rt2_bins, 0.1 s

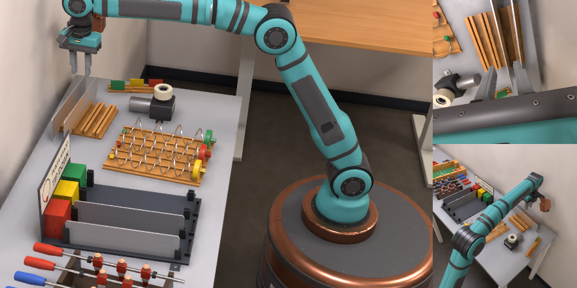R 880 286 968, 0 1 -100, 99 11 0, 30. Base. Camera 51 1907 2013, 20 -79 -58, -95 -30 9

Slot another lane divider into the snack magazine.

0 127 128 123 128 126 126 202 128 128 128
